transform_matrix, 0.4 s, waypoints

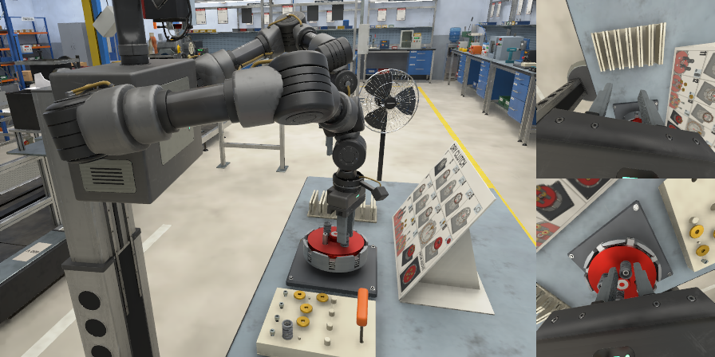R 537 -27 111, 0 0 -100, -43 -90 0, 29. L 520 277 222, 0 0 -100, 90 -43 0, 46. Base. Camera 493 -869 575, -15 92 -36, 99 15 -2
right matrix: 0.901 -0.433 -0.003 0.537 -0.433 -0.901 0.000 -0.027 -0.002 0.001 -1.000 0.111; gripper: 0.029
left matrix: 0.430 0.903 0.000 0.520 0.903 -0.430 0.001 0.277 0.000 -0.001 -1.000 0.222; gripper: 0.046
base: 0.000 0.000 0.000

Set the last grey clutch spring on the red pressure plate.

right matrix: 0.901 -0.433 -0.002 0.533 -0.433 -0.901 0.001 -0.036 -0.003 0.000 -1.000 0.150
left matrix: 0.430 0.903 0.000 0.520 0.903 -0.430 0.001 0.277 0.000 -0.001 -1.000 0.223
